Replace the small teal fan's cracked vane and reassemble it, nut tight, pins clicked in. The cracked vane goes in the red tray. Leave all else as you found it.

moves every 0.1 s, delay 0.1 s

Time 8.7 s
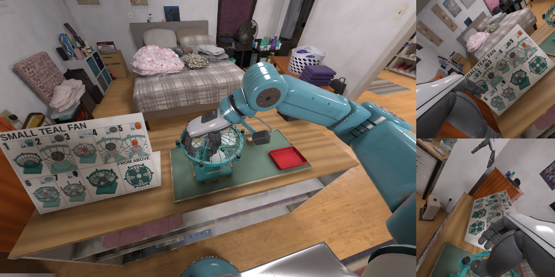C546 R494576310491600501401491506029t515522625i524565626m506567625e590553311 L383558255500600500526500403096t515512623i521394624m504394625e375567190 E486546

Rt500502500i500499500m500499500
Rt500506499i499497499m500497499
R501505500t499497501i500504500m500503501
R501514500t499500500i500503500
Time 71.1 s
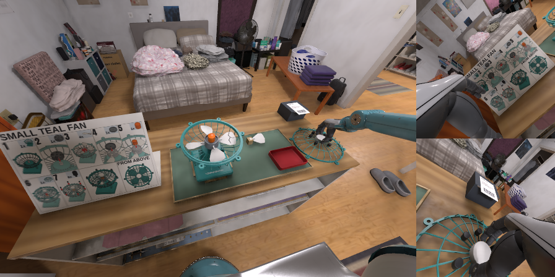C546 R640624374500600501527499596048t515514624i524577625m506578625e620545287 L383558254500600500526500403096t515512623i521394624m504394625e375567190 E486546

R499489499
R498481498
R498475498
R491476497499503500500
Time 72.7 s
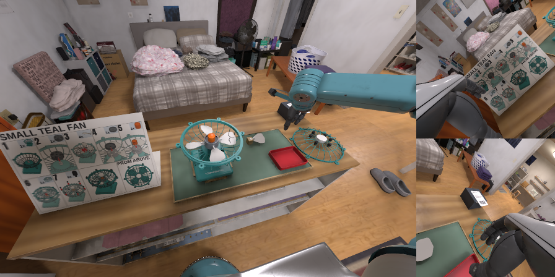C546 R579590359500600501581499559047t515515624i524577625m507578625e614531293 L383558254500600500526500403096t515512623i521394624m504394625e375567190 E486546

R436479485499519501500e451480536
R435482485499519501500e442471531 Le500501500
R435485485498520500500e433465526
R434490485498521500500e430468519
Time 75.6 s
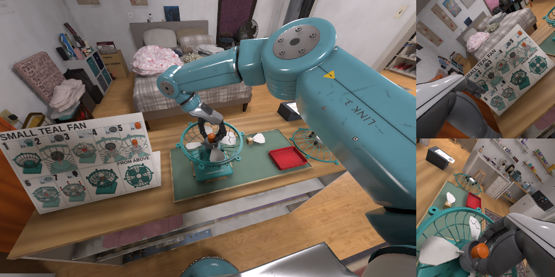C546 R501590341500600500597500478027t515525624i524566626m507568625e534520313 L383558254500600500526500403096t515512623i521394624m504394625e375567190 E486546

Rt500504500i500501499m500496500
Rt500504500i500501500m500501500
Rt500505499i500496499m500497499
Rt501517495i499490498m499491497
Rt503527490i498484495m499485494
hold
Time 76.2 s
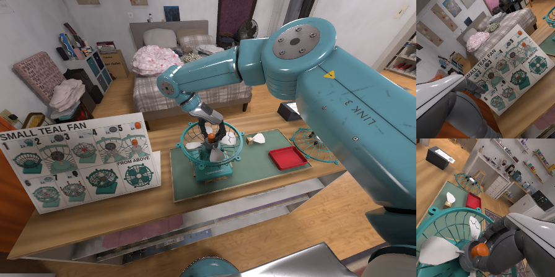C546 R501590341500600500597500478021t515529624i524565625m506565625e534520313 L383558254500600500526500403096t515512623i521394624m504394625e375567190 E486546

R500500500t502520493i498490497m500489496
R500500500500498500500
R500500500500492500500
R500500500500481500500
R500500500500470500500
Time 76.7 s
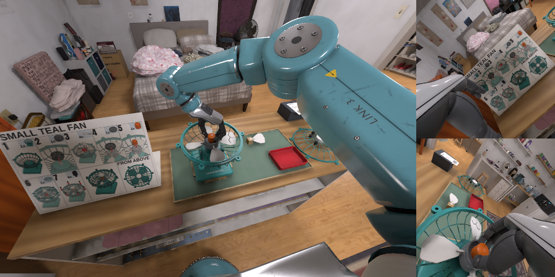C546 R501590341500600500599500486020t516530624i524564625m507565625e535520313 L383558254500600500526500403096t515512623i521394624m504394625e375567190 E486546

R501500500500457500500e515479497
R501500500499448500500
R501501500499444500500t501523491i498488496m499489495e536493505
R501501500499444500500t502526490i498487496m499487495e545502508
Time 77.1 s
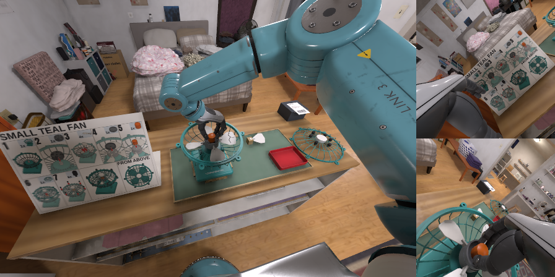C546 R501590340501600500587500549020t516529624i524564625m507564625e541512312 L383558254500600500526500403096t515512623i521394624m504394625e375567190 E486546

R501500500500444501500t502529488i498485495m499486494
R501500500500443501500
R501500500500443501500
R502500501499444500500e553500493
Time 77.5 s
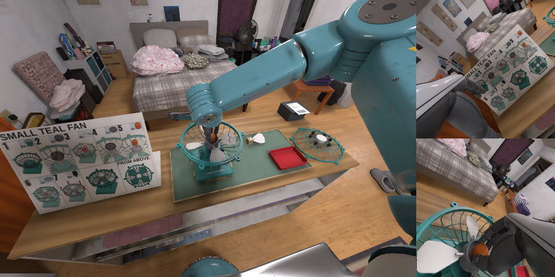C546 R501590340500600500522500598019t516530624i524564625m506564625e560512314 L383558255500600500526500403096t515512623i521394624m504394625e375567190 E486546

R502501501499444500500
R501501501499445500500e546507490
R502501501499452501500
R502501501499460501500e522501492
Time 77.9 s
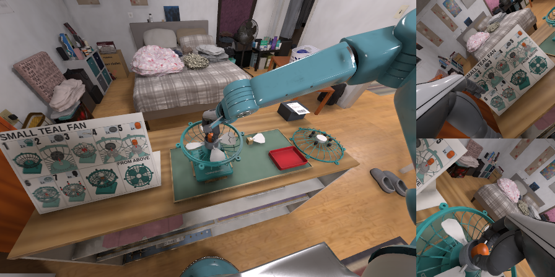C546 R501590340501600500445500584019t516530624i524564625m506564625e581514311 L383558254500600500526500403096t515512623i521394624m504394625e375567190 E486546

R501501501499464500500t500528489
R501501501499466500500e510509499
R501501501499467501500e513526503
R501501501500467501500e510537506
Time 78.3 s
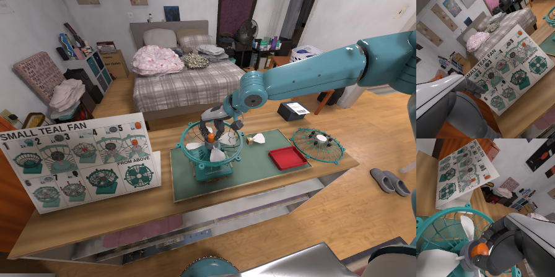C546 R502590340500600500411500545019t516530624i524564625m506564625e588516309 L383558255500600500526500403096t515512623i521394624m504394625e375567190 E486546

R501500501500464500500e505545508
R500500501500459500500e493547511
R500500501500455500500e482541512
R500500501500450500500
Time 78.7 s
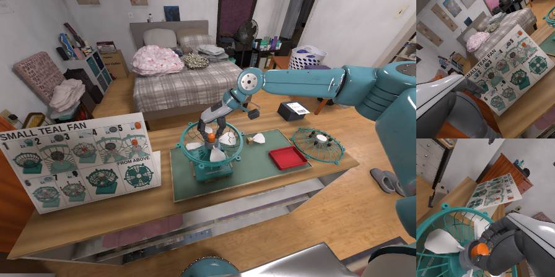C546 R502590340500600500400500492019t516530624i524564625m506564625e589533312 L383558254500600500526500403096t515512623i521394624m504394625e375567190 E486546

R500500501500445500500
R500500501500443500500
R500500501500442500500e440499511
R499500501501442500500
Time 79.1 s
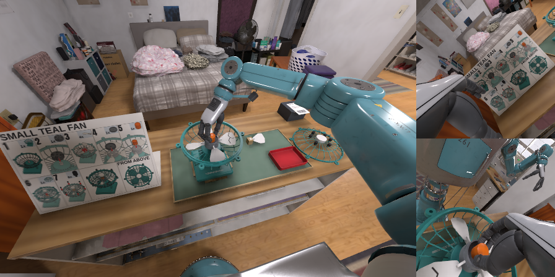C546 R502590341499600499436499423019t515530624i524564625m506564625e573542318 L383558255500600500526500403096t515512623i521394624m504394625e375567190 E486546

R499500501501443499500e437492501
R499500501501444499500
R499500500501446499500e451485493
R499499500501453499500e464478492
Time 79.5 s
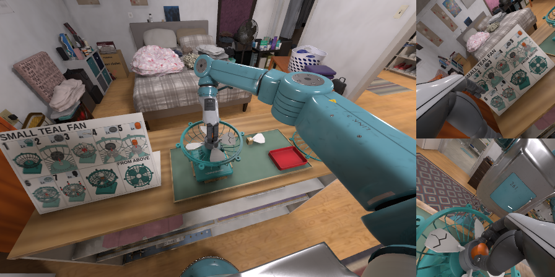C546 R502590341499600499512499401019t515530624i524564625m506564625e548540318 L383558254500600500526500403096t515512623i521394624m504394625e375567190 E486546

R499499500501463499500e475480493
R499499500501478499500
hold
hold
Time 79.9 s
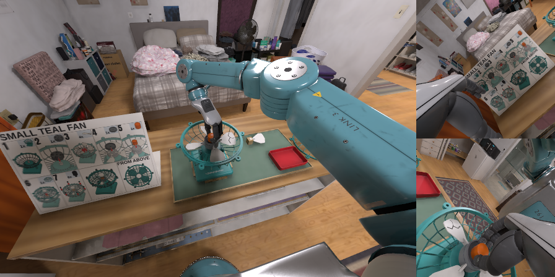C546 R501590341500600498554499416019t515530624i524564625m506564625e537533316 L383558254500600500526500403096t515512623i521394624m504394625e375567190 E486546

R500500500502502500500t500523492i498488496m500489495
R500500500502507500500t500509498i499496499m500496499
R500499500501517499500t500499500i500501500m500501500
R500500501500529499500m500501500e512501502
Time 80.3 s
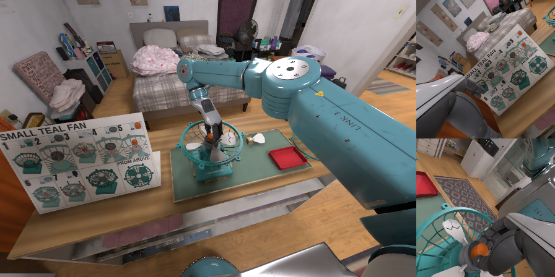C546 R502590341500600500548500412021t515529624i524564625m506565625e538533316 L383558254500600500526500403096t515512623i521394624m504394625e375567190 E486546

R500500501500542500500t501499500i500502500m500502500
R501500501501552500500t501498500i500502500m500502500
R501500501500556500500t501495500i500504500m500504500e554495504
R501500500500557500500i499505500m500504500
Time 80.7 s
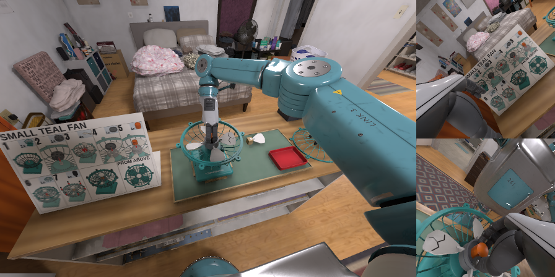C546 R502590341500600500486500401026t515527624i525567625m506567625e548534318 L383558254500600500526500403096t515512623i521394624m504394625e375567190 E486546

R501500500500558500500t500497500e560488496
R501500500500558500500i499501500m500501500
R501500499500557500500e553483486
R501500499500556501500i500499500
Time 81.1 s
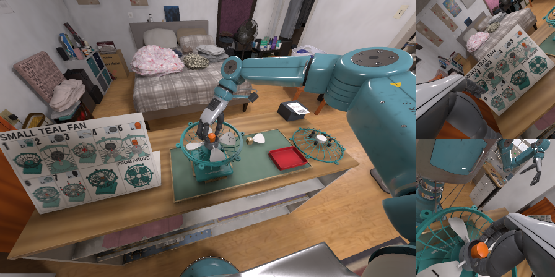C546 R502590341501600500417501444033t515523624i524571625m506571625e572529317 L383558254500600500526500403096t515512623i521394624m504394625e375567190 E486546

R501500499501552501500e531470483 Le500499500
R500499499501547501500
R500499499501540500500e495454485
R500500499500529500500
